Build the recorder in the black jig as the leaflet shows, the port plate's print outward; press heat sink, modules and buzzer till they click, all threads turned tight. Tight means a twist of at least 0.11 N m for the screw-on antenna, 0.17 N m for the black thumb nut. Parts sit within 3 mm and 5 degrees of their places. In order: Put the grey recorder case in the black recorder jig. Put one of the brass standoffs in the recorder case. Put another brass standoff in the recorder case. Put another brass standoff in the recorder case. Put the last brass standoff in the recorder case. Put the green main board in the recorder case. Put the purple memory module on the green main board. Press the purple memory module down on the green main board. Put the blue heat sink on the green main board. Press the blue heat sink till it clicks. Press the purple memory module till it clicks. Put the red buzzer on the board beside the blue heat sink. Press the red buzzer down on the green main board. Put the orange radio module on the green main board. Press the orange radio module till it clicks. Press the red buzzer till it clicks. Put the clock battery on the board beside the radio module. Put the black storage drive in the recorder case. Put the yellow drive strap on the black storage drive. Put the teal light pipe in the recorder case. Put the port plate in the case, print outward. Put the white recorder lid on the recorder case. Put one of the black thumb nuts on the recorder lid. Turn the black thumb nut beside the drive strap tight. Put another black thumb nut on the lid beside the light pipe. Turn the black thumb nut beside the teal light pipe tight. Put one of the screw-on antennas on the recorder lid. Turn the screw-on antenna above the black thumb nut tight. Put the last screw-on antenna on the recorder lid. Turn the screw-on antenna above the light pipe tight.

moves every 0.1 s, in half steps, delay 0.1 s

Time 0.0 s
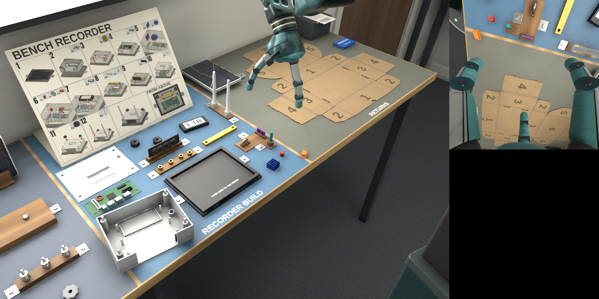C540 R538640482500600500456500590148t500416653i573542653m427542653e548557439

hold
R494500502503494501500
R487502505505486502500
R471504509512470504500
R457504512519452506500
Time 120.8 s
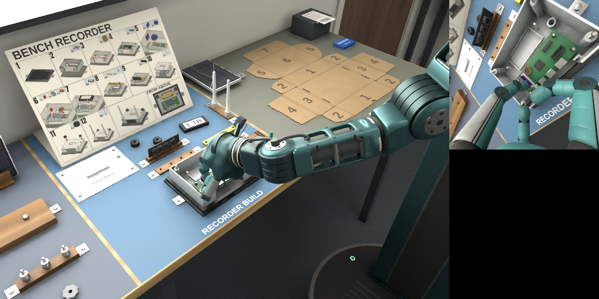C540 R491656411461585535563552442010t500501652i517510612m483510612e584594392

R500506504496502494500t500495504
R498494504492502488500
R496484506485500483500
R494478508477500473500t500499501
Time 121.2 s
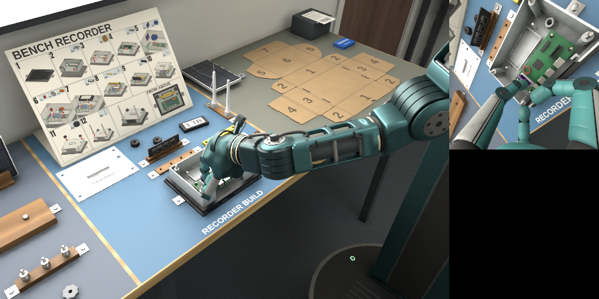C540 R491656411464588532564548440011t500498655i517510612m483510612e585595392

R494478508469500465500t500503498
R490482508464500461500t500504497
R490488508465500463500
R492494506473500471500
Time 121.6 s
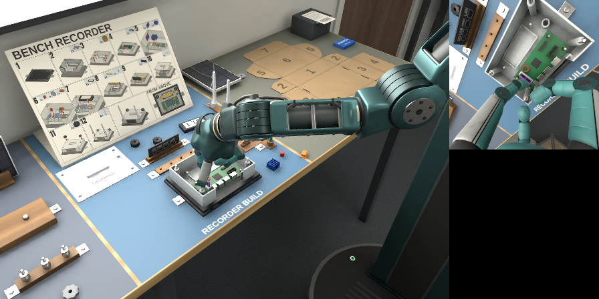C540 R490652412485598514572521433010t500499654i517510612m483510612e577590396

R496496504481498481500
hold
hold
hold
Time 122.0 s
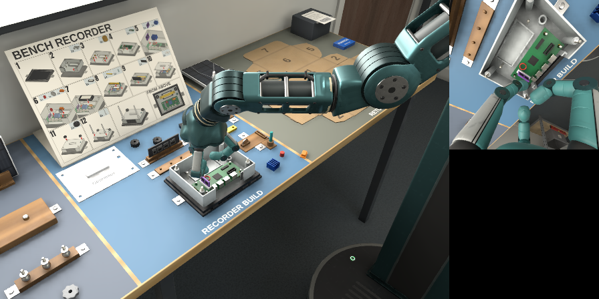C540 R489651413500600500574500433010t500500653i517510612m483510612e568583400

hold
Rt500503497i491495503m509495503
Rt500489502
Rt500483503i491495503m509495503
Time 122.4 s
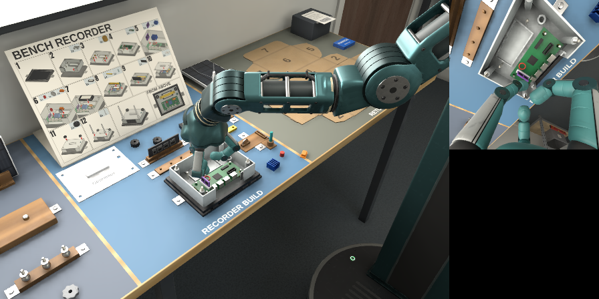C540 R490651413500600500574500433008t500501652i515509613m485509613e568584399

Rt500483503i493496503m508495503
Rt500483502i496497505m506497504
Rt500483501i497498505m505497505
Rt500483500i498499506m503498505
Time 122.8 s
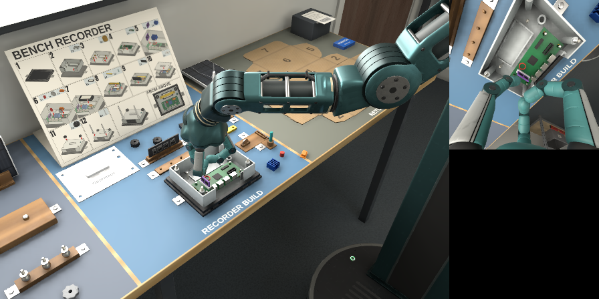C540 R490651413500600500574500433009t500481655i508505621m492505622e568584399

Rt500484499i499499506m502499506
Rt500486498i500500506m500500506
Rt500493498i501501507m499501507
Rt500499498i502501507m498501507
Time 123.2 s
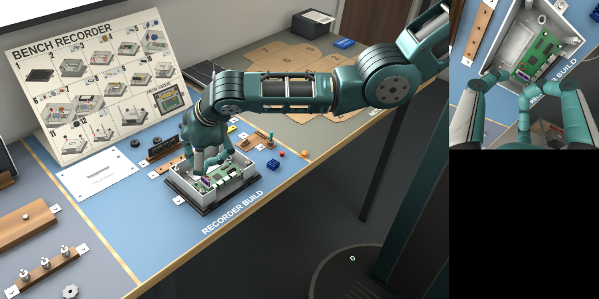C540 R490651413500600500574500433022t500460655i508505629m493504630e568584399

Rt500503498i503502507m497502507
R502500500t500502498i503502506m497502506
R510498506t500502498i503502506m496502506
R525494513t500503498i504502506m496502506
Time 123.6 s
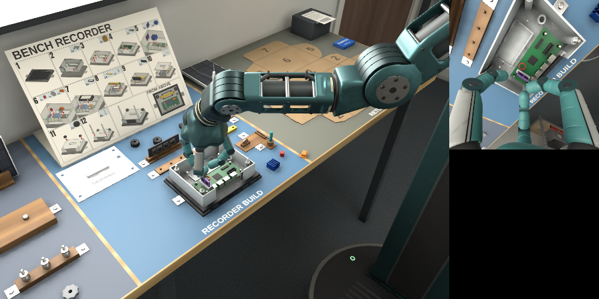C540 R490651413500600500574500433027t500460652i512507638m489506639e568584399

R547490528t500504498i504502505m496502505
R566488540t500504498i504503505m496503505
R584488553t500504498i505503505m495503505
R594490558500498498500t500497502i505503505m495503505
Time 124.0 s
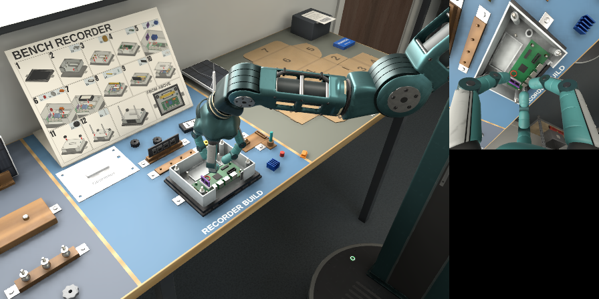C540 R498649418499600500574500433032t500464650i516509646m484509646e578590401

R600496560t500494504i505503505m495503504
R598502560500498498500
R586516553500498500500i502501502
R568530541500498500500
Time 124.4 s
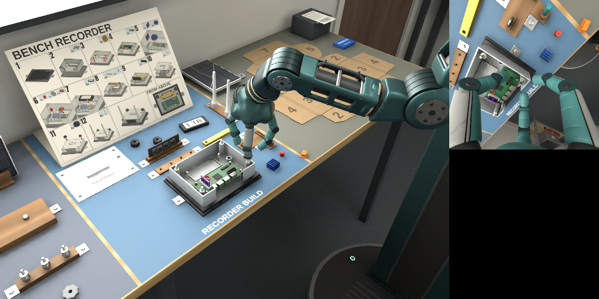C540 R518648430500600500575500433044t500460653i523513652m478512652e595599404

R543544526
R523548515
R510544506
R502530502
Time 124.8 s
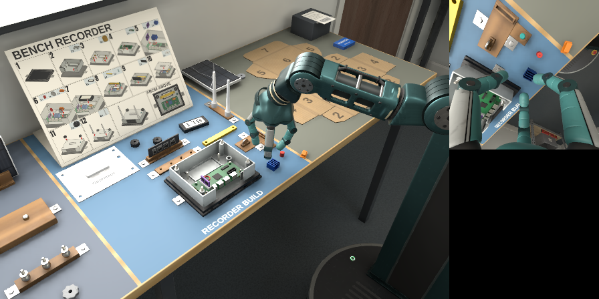C540 R528656436500600500575500434045t500460653i524514652m478513652e604602405

R500516500
hold
hold
hold
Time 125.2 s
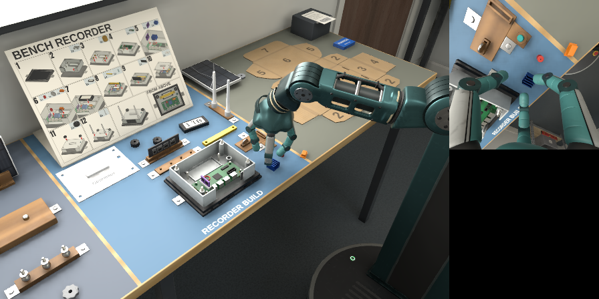C540 R529660437500600500575500434045t500460653i524514652m478513652e605602405

R500502500
R500506500
R502510500
R502514500
R502518500
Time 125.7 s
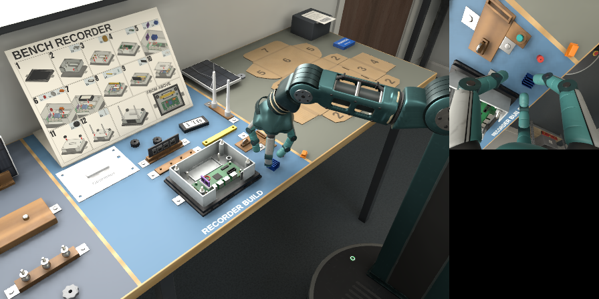C540 R529661437500600500575500434045t500460653i524514652m478513652e605602405

R502518500
R500514500
R500508500
R500504500
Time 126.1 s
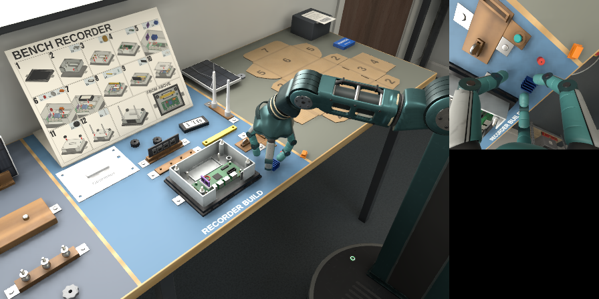C540 R529664437500600500575500434045t500460653i524514652m478513652e605602405

hold
hold
hold
Ri495497500m505497500
hold
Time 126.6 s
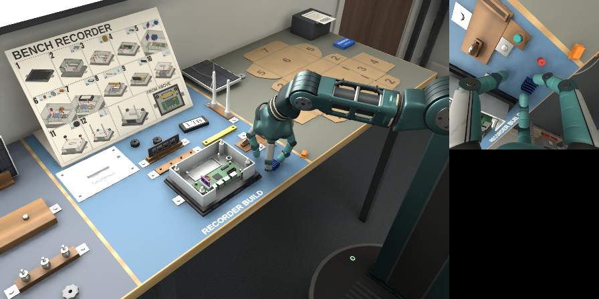C540 R529665437500600500575500434045t500460653i523513653m478513652e605602405

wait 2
Ri497498499m503498500
Ri496498499m505497500
Ri495497499m506497500
Ri495497498m506497499
Ri494496497m506497497
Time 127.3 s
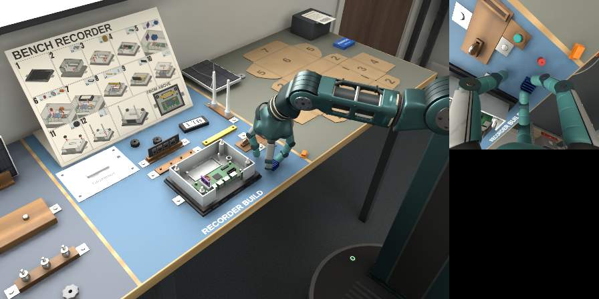C540 R529665437500600500575500434039t500459653i520511653m483510654e605602405

Rm506497496
hold
hold
R500498500
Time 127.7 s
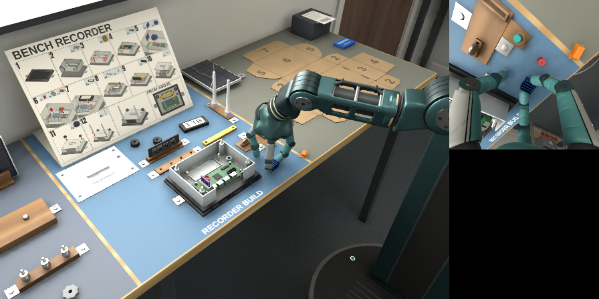C540 R529665437500600500575500434038t500459653i519511653m483510653e605602405

R500494498
R500490498
R500490500
R500492500
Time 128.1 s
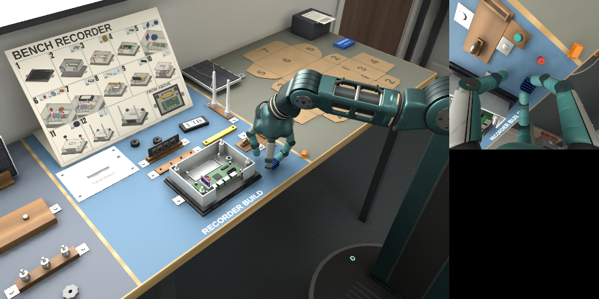C540 R529664436500600500575500434038t500459653i519511653m483510653e605602404

R500492500
hold
hold
hold
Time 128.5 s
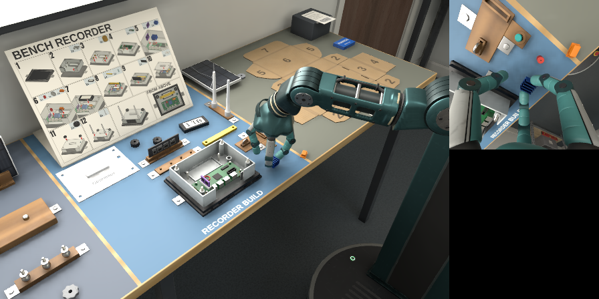C540 R529662436500600500575500434038t500459653i519511653m483510653e605602404

R500488500
R498472500
R492452496
R480440493
R457442482500502498500
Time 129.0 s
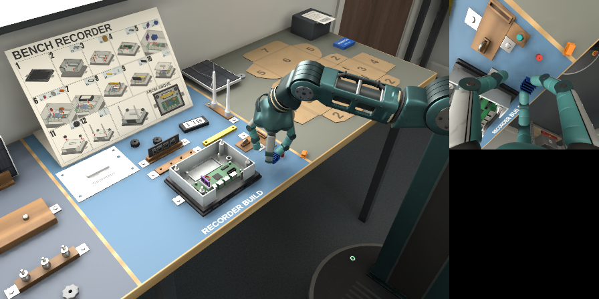C540 R528657436500600500575500434038t500460653i519511653m483510653e605602404

R435452472500504498500
R410472461500508498500
R396490456498508498500
R396506454498508498500
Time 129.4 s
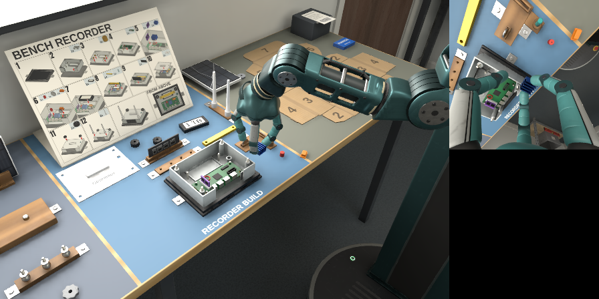C540 R516648431501600500573499432038t500459653i519511653m483510653e593598405

R406516460500506500500
R429526469500504500500
R453532480500504502500
R478532491
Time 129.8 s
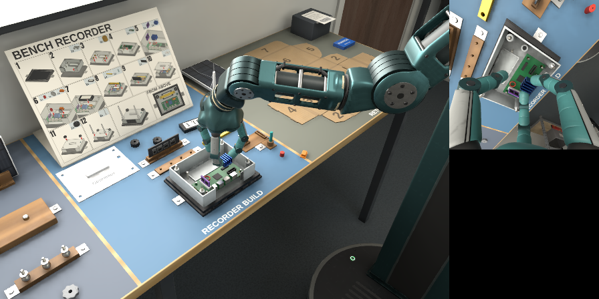C540 R497651423502600499570498429038t500459653i519511653m483510653e574588404

R494526496
R500516498
hold
R500500500
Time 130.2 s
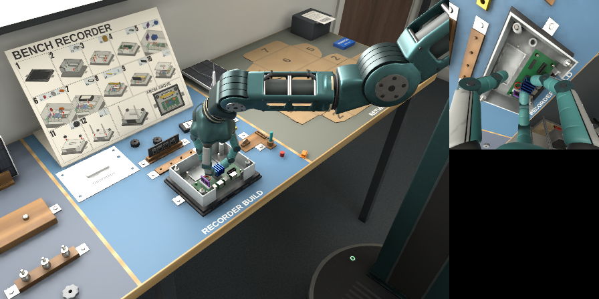C540 R494656421502600499569498428038t500460653i519511653m483510653e570585403

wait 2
R502502502
R500502502
R500506502
R498508500
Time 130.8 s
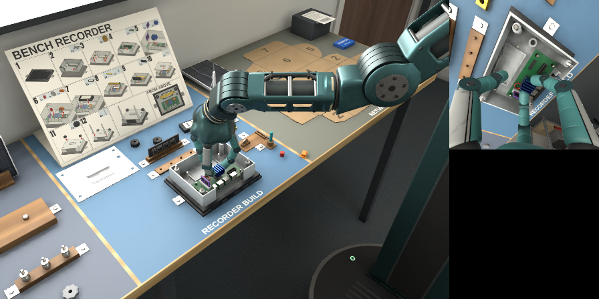C540 R494656422501600499569499428038t500460653i519511653m483510653e570585403

R500510500
R500508500
R500506500
R500504500
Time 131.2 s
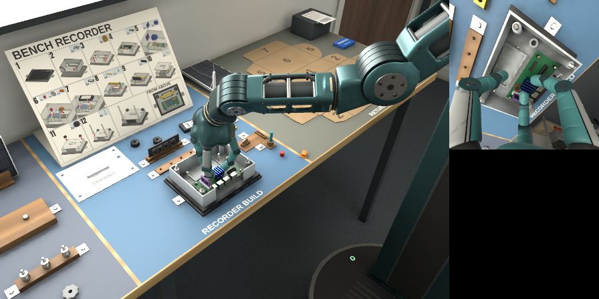C540 R494658422501600499569499428038t500459653i519511653m483510653e570585403

hold
hold
R500500500500500498500
hold
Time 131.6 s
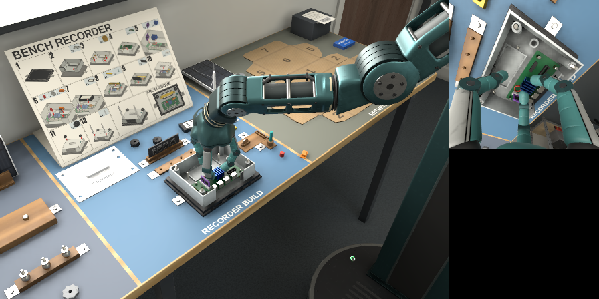C540 R494659422501600499569499428038t500460653i519511653m483510653e569584403

hold
Ri502501500m498501500
Ri504502500m496502500
Ri504503500m496503500
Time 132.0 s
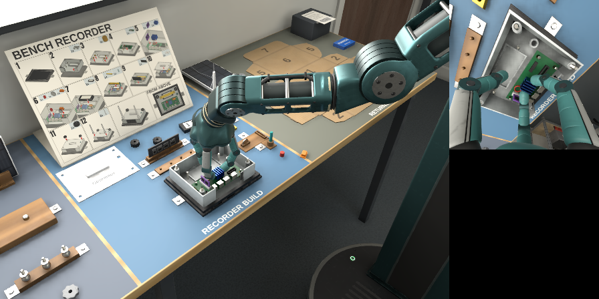C540 R494659422502600499569498428039t500460653i520511653m482510653e569584403

hold
Ri500500499m499500500
Ri499499500m501499500
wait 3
R500496500
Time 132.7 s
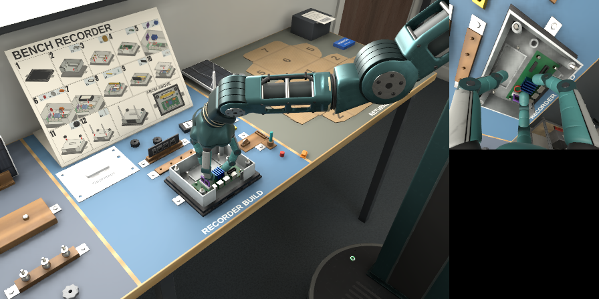C540 R494659422502600499569498428043t500459653i522513653m480512653e569584403

R500492500
R500486500
R502480500
R502472500
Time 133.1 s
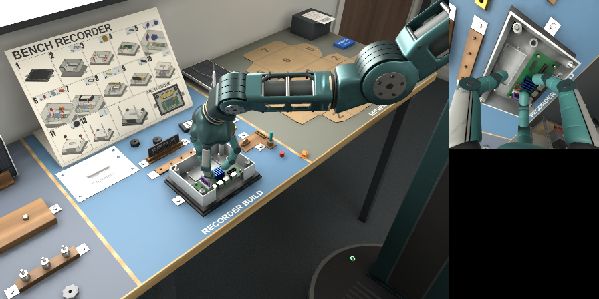C540 R494657422502600499569498428043t500459653i522513653m480512653e569584403

R502470498500498502500
R504476496500494502500
R510486492500492502500
R510492492500492502500
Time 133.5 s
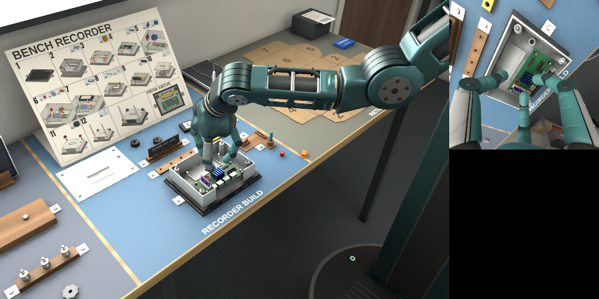C540 R495651421501600500571499430043t500459653i522513653m480512653e572586403

R510498492500494502500
hold
hold
hold
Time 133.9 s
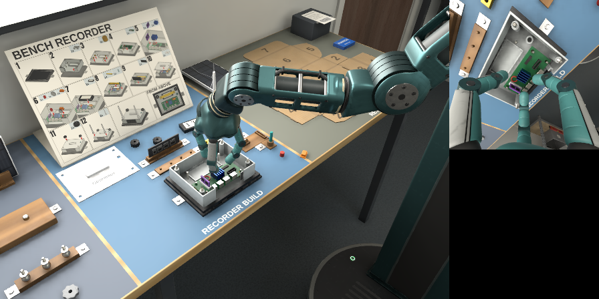C540 R496651420500600500573500432043t500459653i522513653m480512653e575589402

R500500500t500511502i496498490m503498490
Rt500534501i494497465m504498465
Rt500536499i494496464m502499463
Ri499499475
Rt500509499i503502493m497502494
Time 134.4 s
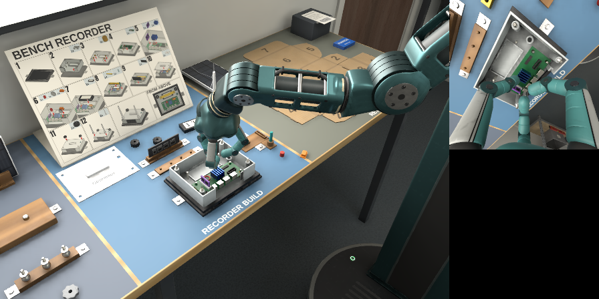C540 R496651420500600500573500432013t500488655i514508623m486508622e575589402

Rt500504499i503502497m498501497
Rt500503499i502501498
Rt500504498
Rt500501500
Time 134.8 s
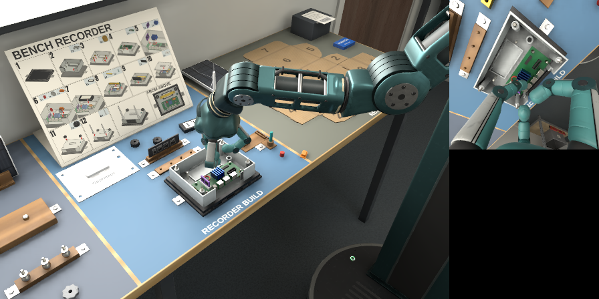C540 R496651420500600500573500432010t500499653i517510613m483510613e575589402

R500500500502500500500
R502502498506500504500
R502504496510500512500
R506508494521500523500
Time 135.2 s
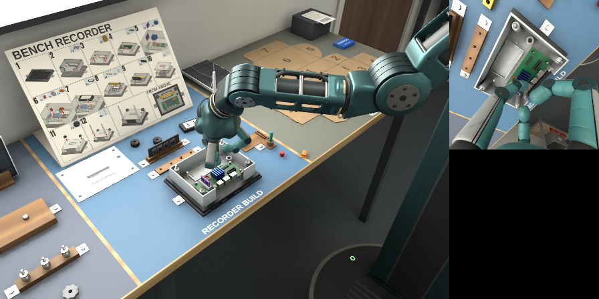C540 R496651420498600502573503432009t500500653i517510613m483510612e576589402

R508508492531500533500
R512512492535500539500
R510516492536498541500
R508518492529498531500
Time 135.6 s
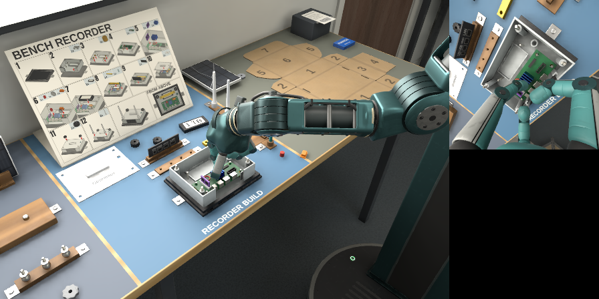C540 R497653419476594523569534436009t500500653i517510613m483510612e587596398

R504518494519498521500
R500518500510500512500
R500518502
R500516502
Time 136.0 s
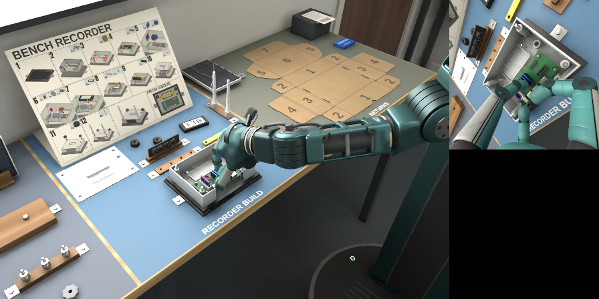C540 R498656419463586534564550442010t500500652i517510613m483510612e594599395

R502520502
R502524502
R500528502
R500530504
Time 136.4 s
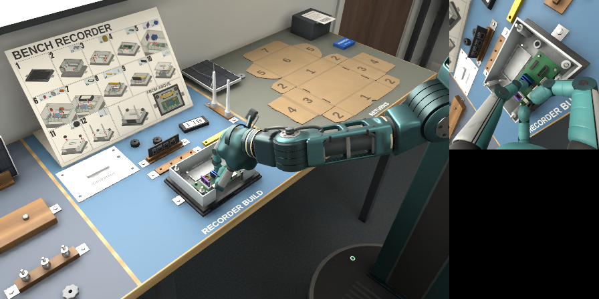C540 R498657419461585535563552442009t500500652i517510613m483510612e593598395

hold
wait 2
R502524502
R502520502t500499502
R502510500496500494500
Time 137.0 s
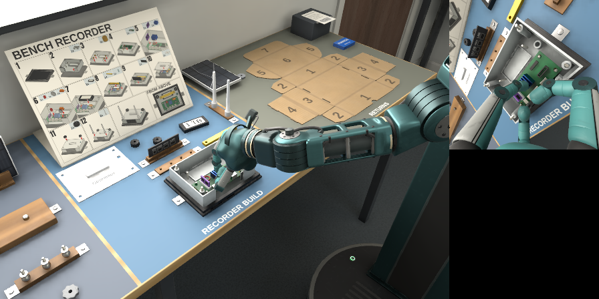C540 R497657419461585535563552442010t500500652i517510613m483510612e593598395

R500498500496500492500
R498488502492502488500
R494478506485502483500
R492474508475500473500t500500499
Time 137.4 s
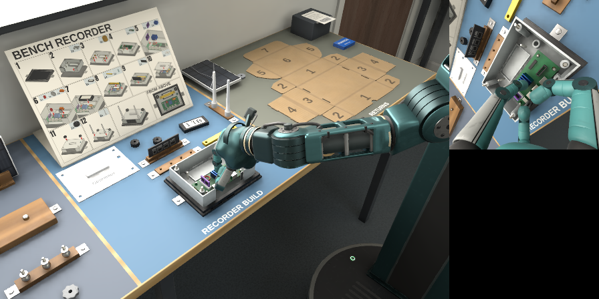C540 R498656419465588532565547441010t500500654i517510613m483510612e593599395

R492478508467500465500
R492484506465500461500
R490488506467500463500
R492494504475500473500
